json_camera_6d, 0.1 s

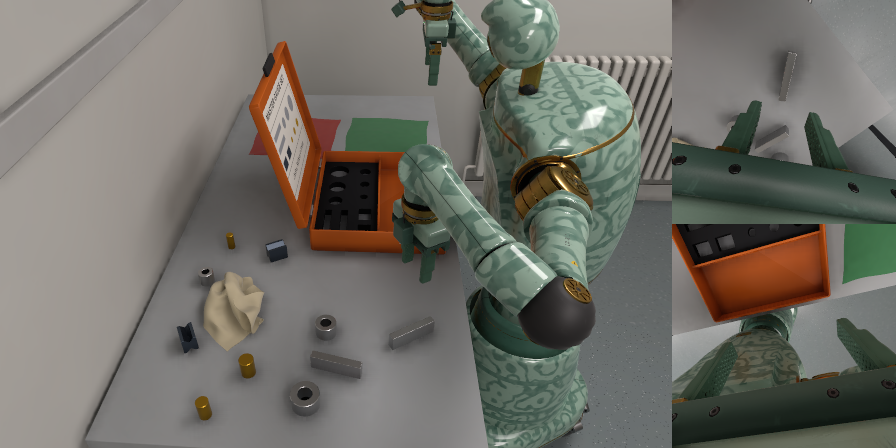R 223 -362 1237, 3 78 62, 8 -62 78, 110. L 147 76 962, 3 78 63, 44 55 -71, 49. Base. Camera 861, -2 -78 -62
{"right": {"position": [0.223, -0.362, 1.237], "rotation": [-0.997, -0.027, 0.076, 0.077, -0.623, 0.779], "gripper": 0.110}, "left": {"position": [0.147, 0.076, 0.962], "rotation": [0.899, -0.292, 0.326, 0.437, 0.554, -0.709], "gripper": 0.049}, "base": [0.000, 0.000, 0.000]}

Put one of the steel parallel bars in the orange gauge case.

{"right": {"position": [0.223, -0.362, 1.237], "rotation": [-0.997, -0.028, 0.076, 0.076, -0.623, 0.778], "gripper": 0.110}, "left": {"position": [0.150, 0.113, 0.981], "rotation": [0.892, -0.298, 0.341, 0.452, 0.544, -0.707], "gripper": 0.049}, "base": [0.000, 0.000, 0.000]}
